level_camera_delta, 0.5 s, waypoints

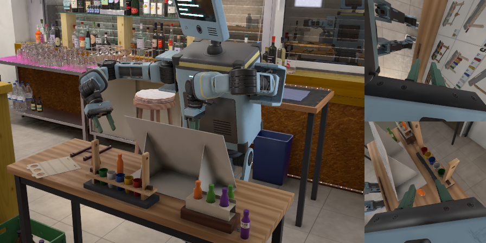R -315 569 1653, 44 71 -55, -78 0 -62, 50. L 63 598 1695, 0 100 0, -48 0 -88, 27. Base. Camera 791, 0 31 95, 100 -1 0

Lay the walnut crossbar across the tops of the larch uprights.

R500500500 L515652524500502500500 B500500500
